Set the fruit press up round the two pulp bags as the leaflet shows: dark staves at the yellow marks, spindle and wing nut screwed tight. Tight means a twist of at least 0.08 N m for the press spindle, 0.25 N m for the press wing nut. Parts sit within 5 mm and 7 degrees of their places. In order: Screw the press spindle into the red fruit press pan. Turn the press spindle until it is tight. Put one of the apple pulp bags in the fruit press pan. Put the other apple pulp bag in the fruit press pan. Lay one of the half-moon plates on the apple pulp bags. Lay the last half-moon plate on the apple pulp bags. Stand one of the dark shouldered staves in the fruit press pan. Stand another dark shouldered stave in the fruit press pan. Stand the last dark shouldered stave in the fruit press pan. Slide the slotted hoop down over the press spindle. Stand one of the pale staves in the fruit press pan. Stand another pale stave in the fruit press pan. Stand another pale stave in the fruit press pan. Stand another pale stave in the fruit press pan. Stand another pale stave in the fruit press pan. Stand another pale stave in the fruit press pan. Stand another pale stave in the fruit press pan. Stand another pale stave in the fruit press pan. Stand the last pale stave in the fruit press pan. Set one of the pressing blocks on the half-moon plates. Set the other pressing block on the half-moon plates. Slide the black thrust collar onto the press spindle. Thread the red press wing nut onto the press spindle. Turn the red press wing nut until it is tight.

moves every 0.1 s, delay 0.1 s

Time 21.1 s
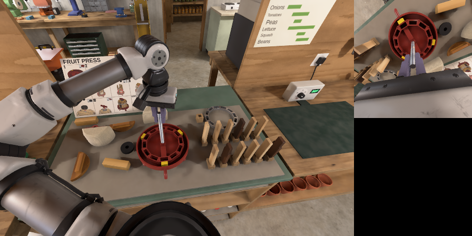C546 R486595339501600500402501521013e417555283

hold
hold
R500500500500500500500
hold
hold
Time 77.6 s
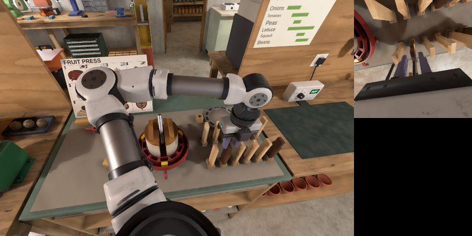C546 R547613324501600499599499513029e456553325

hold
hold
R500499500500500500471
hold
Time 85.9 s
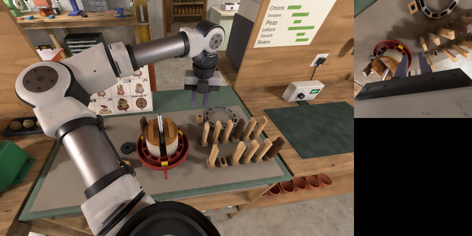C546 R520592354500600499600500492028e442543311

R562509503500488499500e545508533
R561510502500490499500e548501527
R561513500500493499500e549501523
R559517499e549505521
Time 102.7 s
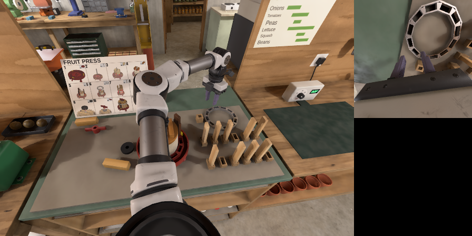C546 R546629401499600498561499421040e483562337

R502519504
R500508501
R500502500
hold
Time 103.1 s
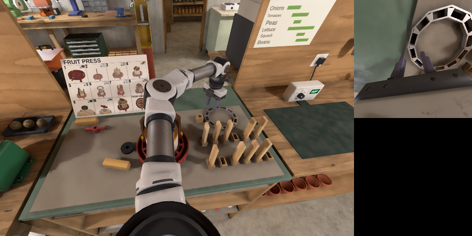C546 R548638403499600498561499421040e487568338

hold
hold
R500509500500499499500
R500518500
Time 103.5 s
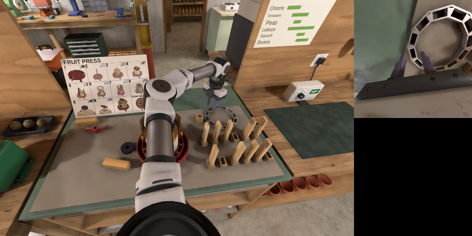C546 R548638403499600499561499421040e487568338

R500520500
R500514500
R500507500
hold
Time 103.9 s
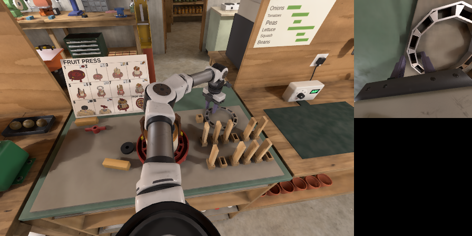C546 R548644403500600498562499421040e487571338

hold
R500500500500500500469
hold
hold
hold
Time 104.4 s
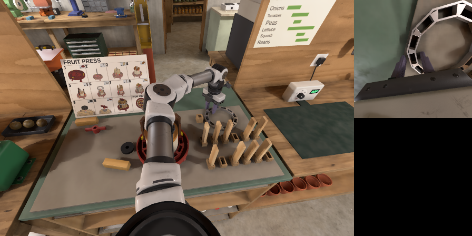C546 R548645403500600499562499421037e487571338

hold
hold
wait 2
R500485500
R500468499
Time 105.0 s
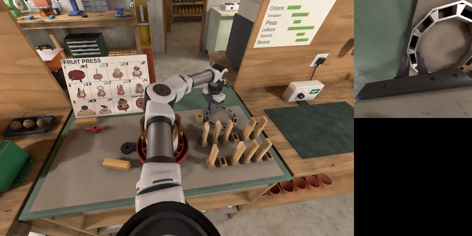C546 R548645403500600498562499421019e487571338

R498450497
R493441494500500500500
R487438490500501500500
R480442485500502500500
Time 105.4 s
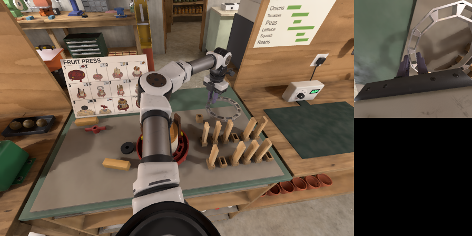C546 R546627402500600499562500421019e484562337

R473447480499504500500
R467452475499507500500
R462458472499511500500
R458462469499514500500
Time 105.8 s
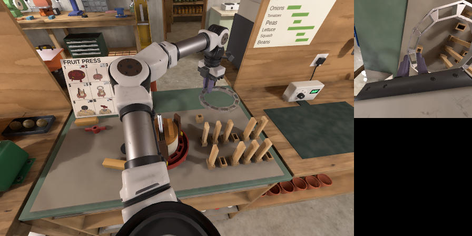C546 R536605395500600500557500418019e472549331

R455468467499516500500
R454472466499516500500e453497473
R452475466499516500500e454504472
R451477466499516500500
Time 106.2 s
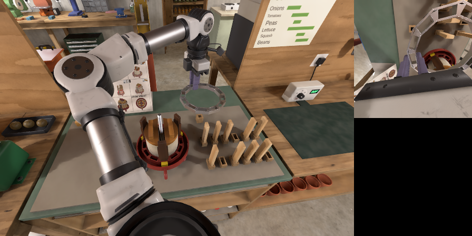C546 R515589380500600500535500406019e453543319

R450480465499515500500
R451485464499513500500
R454497466498509500500
R459511471
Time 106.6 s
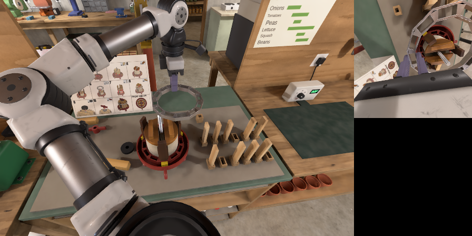C546 R497582368500600501517501401019e435542304

R469527479499501500500e475509471
R480537487e482510479
R490533494e489512490
R497522498
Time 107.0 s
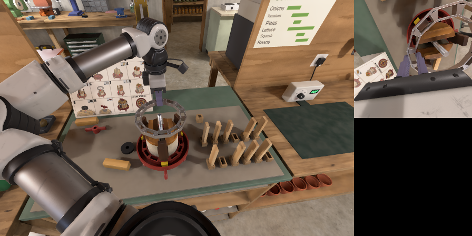C546 R484593358500600501513501401019e424546292

R500510500
hold
R500500499
R500500500499500500500
hold
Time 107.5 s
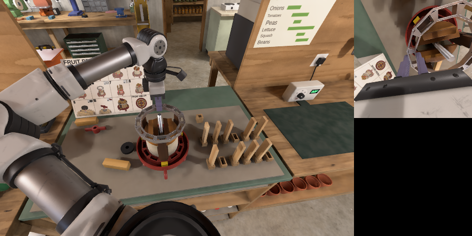C546 R483597358500600500513500401019e423549291

R500499500
hold
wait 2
R500500499
R500502499499500499500
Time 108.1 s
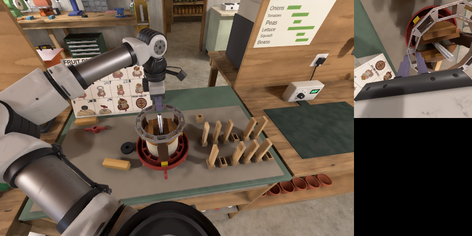C546 R483597358500600500513500401019e423549292

R500504499
R500505499
R500505499
R500506500
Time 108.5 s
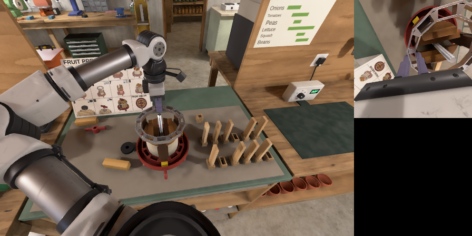C546 R483598357501600499513499401019e422550291

R499506500
R500506500
R500505500
R500505500
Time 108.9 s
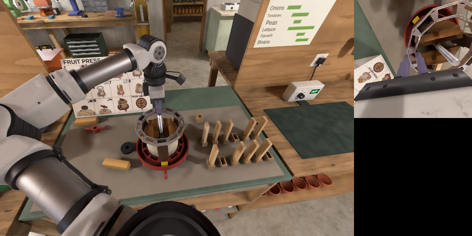C546 R483601357501600499513499401019e422551291

R500505500
R500505500
R500505500
R500506499
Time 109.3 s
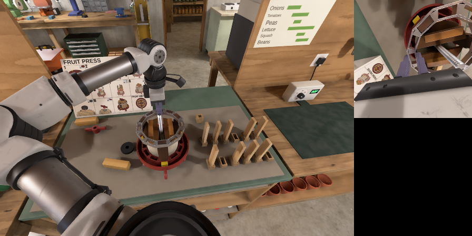C546 R483603357501600499513499401019e422553292

R500506499
R500505500
R500505500
R500505500
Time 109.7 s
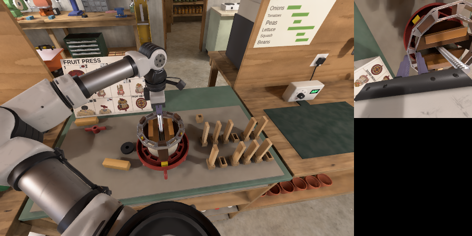C546 R483606357501600499513499401019e421554292

hold
R500499500
hold
hold
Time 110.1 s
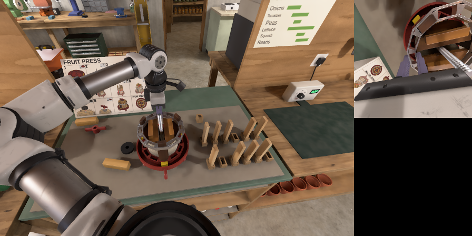C546 R483607357501600499513499401019e421554292

hold
hold
hold
R500500500500500500510
R500500500500500500509
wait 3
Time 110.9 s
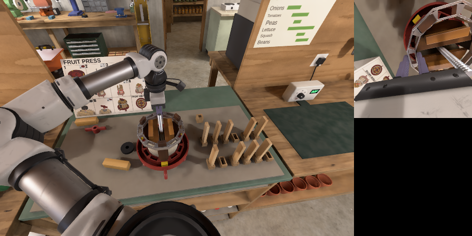C546 R483607357501600500513500401022e421554292

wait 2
R500497499
R500493499
R505483499500499500500
R513474498500498500500
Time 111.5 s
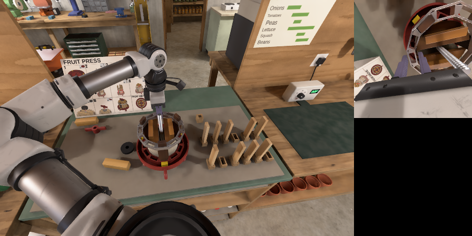C546 R483606357501600499513499401028e421554292

R522475497500489500500
R529484496500477500500
R532492495500468500500
R531496495500463500500e513494515
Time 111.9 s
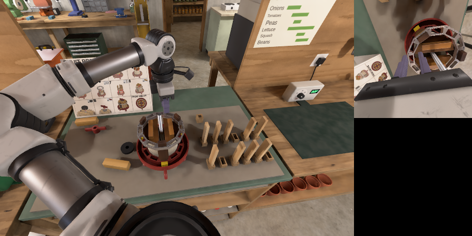C546 R490597356501600499524499403028e425547294

R529499496500460500500e512499516
R529501496500459500500e511505518
R529501496500460500500e513501517
R529502495500460499500e513506519
